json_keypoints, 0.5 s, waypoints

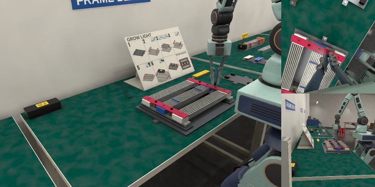R 332 -87 896, -1 1 -100, -77 -63 0, 8. Base. Camera -203 784 1302, 71 -56 -43, -64 -77 -5
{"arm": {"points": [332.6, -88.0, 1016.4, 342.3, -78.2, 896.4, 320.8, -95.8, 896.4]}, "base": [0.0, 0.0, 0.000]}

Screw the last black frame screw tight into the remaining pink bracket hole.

{"arm": {"points": [331.5, -91.8, 1004.6, 338.2, -84.5, 884.5, 322.7, -97.1, 884.6]}, "base": [-0.2, 0.1, 0.000]}
